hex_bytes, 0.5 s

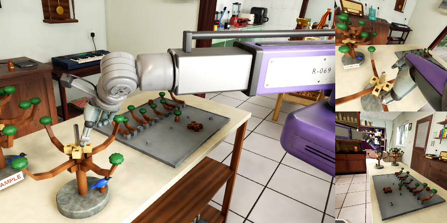R -188 321 552, -36 93 -8, -17 1 99, 47, tips 15 2 122, 15 92 122, 6 36 86, -8 31 78, -19 32 70. Base. Camera 531, 2 42 91, 100 -5 0

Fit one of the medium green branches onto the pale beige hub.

82B8867BA8008008007EE800800800800800800800800800800800800800800800800800800
